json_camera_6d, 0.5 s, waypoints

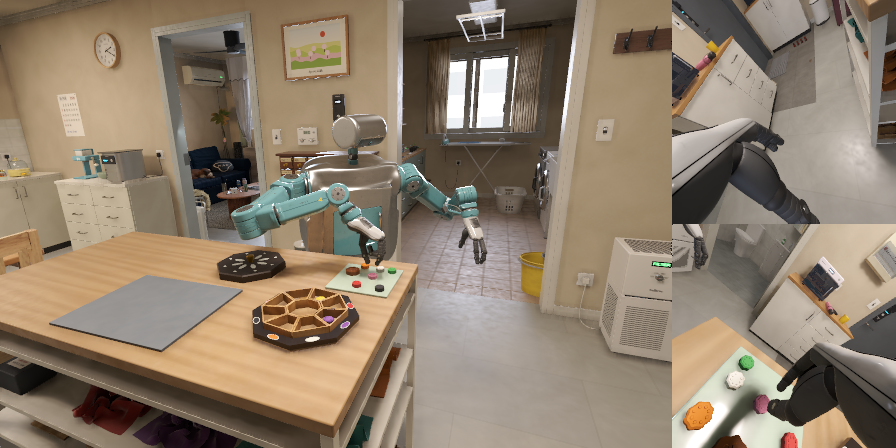R 110 111 1111, 3 96 28, 86 12 -50, 6, tips 15 32 124, 16 62 125, 7 43 74. L 511 111 1409, -2 89 45, -29 -44 85, 96, tips 15 12 123, 21 -106 124, 4 -106 125. Base. Camera 1337, -4 -96 -28
{"right": {"position": [0.110, 0.111, 1.111], "rotation": [0.515, -0.254, 0.819, 0.857, 0.116, -0.503], "gripper": 0.006, "thumb": [0.015, 0.032, 0.124], "index": [0.016, 0.062, 0.125], "middle": [0.007, 0.043, 0.074]}, "left": {"position": [0.511, 0.111, 1.409], "rotation": [-0.958, 0.115, -0.262, -0.286, -0.435, 0.854], "gripper": 0.096, "thumb": [0.015, 0.012, 0.123], "index": [0.021, -0.106, 0.124], "middle": [0.004, -0.106, 0.125]}, "base": [0.000, 0.000, 0.000]}

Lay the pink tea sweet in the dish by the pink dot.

{"right": {"position": [0.109, 0.139, 1.119], "rotation": [0.523, -0.261, 0.812, 0.852, 0.113, -0.512], "gripper": 0.006, "thumb": [0.015, 0.031, 0.124], "index": [0.016, 0.062, 0.125], "middle": [0.007, 0.043, 0.073]}, "left": {"position": [0.511, 0.111, 1.409], "rotation": [-0.958, 0.115, -0.263, -0.286, -0.435, 0.854], "gripper": 0.096, "thumb": [0.015, 0.012, 0.123], "index": [0.021, -0.106, 0.124], "middle": [0.004, -0.106, 0.125]}, "base": [0.000, 0.000, 0.000]}
